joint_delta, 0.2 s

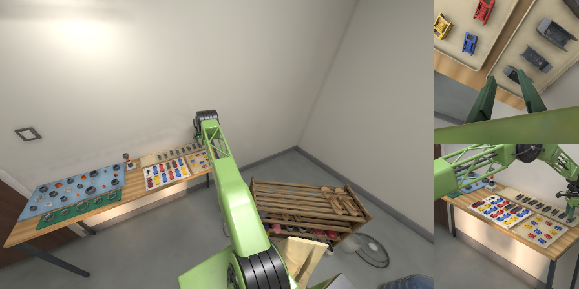R joints 12 74 52 0 55 30, 1114 -215 52, 0 0 -100, 67 75 0, 42. Torso joints 816. Base. Camera 17 156 930, 71 -36 -61, -45 -89 0

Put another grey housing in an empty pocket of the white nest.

R499519452498523298500
